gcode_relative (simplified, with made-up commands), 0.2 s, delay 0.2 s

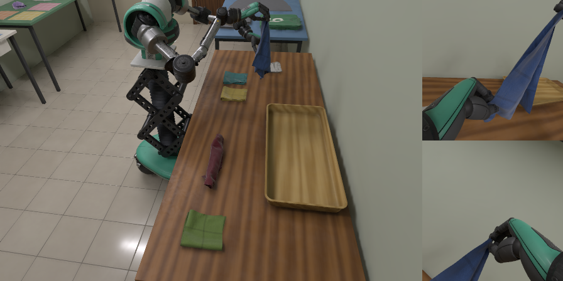R 575 -38 1206, 77 23 -60, 57 18 80, 0, tips 15 47 121, 22 55 125, 4 51 123, -12 51 122, -28 52 109. L 555 43 993, 5 -79 -61, -100 -1 -7, 0, tips 15 -41 125, 25 -48 125, 4 -49 126, -13 -47 121, -28 -49 109. Base. Camera 526 -1473 1680, -13 74 -66, 99 14 -3

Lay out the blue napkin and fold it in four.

T1 G91 G1 X1.7 Y-3.5 Z-5.3 A-0.3 B0.2 C-0.4 S0.1
T2 G91 G1 X3.1 Y12.0 Z4.2 A2.1 B-2.1 C1.2 S0.0
